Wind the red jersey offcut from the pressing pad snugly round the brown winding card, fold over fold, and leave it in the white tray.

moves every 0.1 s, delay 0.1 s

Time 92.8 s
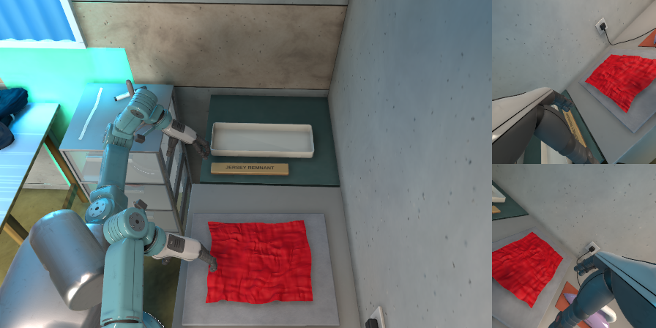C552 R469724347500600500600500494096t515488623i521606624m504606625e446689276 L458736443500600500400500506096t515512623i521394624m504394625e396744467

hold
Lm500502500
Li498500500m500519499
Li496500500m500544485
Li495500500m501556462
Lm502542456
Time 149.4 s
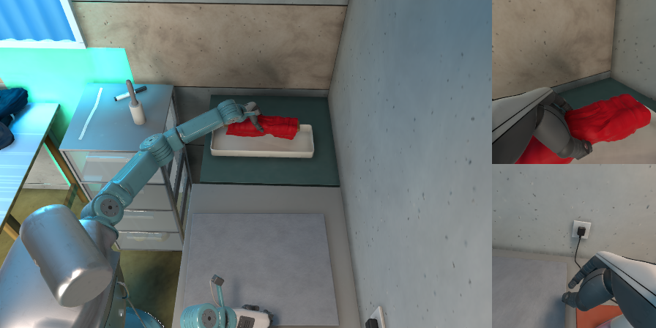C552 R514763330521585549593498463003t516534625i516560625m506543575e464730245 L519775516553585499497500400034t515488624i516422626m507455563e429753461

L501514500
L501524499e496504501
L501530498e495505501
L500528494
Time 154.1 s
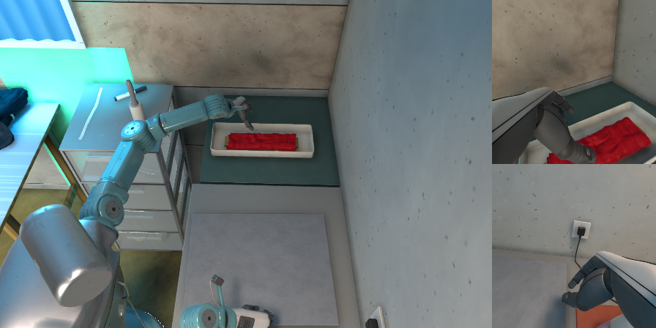C552 R514763330521585549593498463003t516534625i516560625m506543575e464730245 L509762508553585499497500400052t515499625i515408626m507457574e414742466

done
